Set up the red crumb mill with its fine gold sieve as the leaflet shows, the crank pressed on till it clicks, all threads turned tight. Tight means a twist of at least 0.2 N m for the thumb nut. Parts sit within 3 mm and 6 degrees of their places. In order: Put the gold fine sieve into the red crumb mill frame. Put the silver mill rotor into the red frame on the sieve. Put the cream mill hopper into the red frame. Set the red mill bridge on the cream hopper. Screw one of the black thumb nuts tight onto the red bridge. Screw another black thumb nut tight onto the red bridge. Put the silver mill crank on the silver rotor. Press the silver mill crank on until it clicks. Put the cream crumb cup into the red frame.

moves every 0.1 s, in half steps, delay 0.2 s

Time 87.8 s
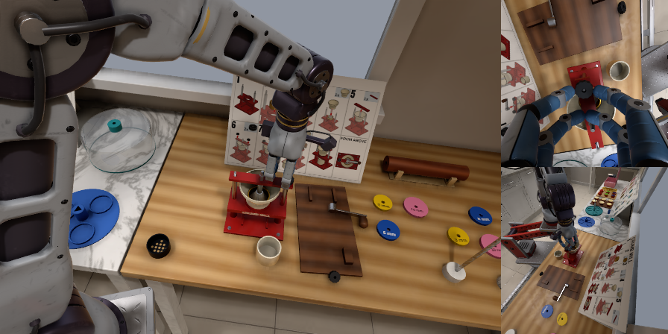C550 R524629356500600500490500400024t519480647i518520647m482508643r482493643e459522302

R510500485500374500500m500511503r500488503
R512498485500374500500m500508503
R515500490500374500500m500505502r500495502
R517500492498374500500m500503501r500497501
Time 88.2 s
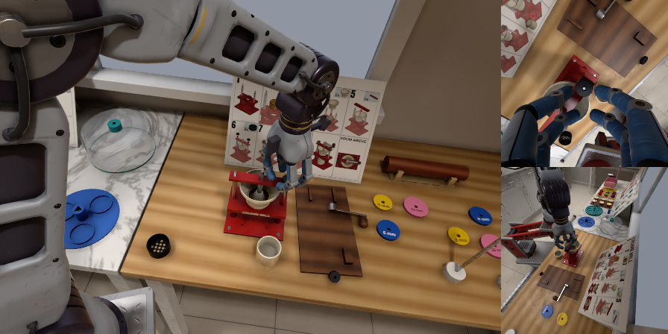C550 R526628352500600500571500429028t519477647i518522647m482518645r482482645e459522300

R519500496498374500500
R520500500500374502500
R520500504500374502500r500499500
R517500508500374500500
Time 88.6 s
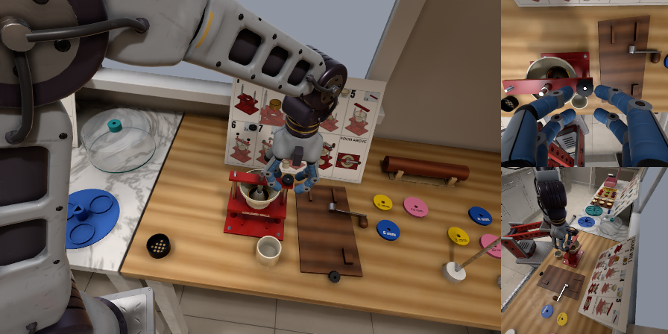C550 R529628351500600499600500509028t519478647i518522647m482521647r482479647e461523301

R513500513500374500500
R512500517500374500500
R508502519498374500500
R504500519500374500500
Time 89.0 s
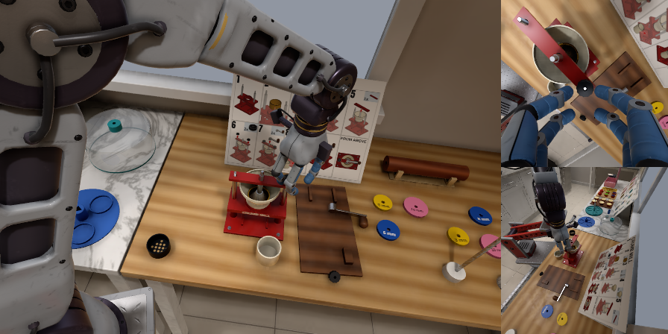C550 R532628353500600499557501582028t519478647i518522647m482522647r482478647e464524303

R500500518500374500500
R496500518500374500500
R492502517498374500500
R488506515498374500500
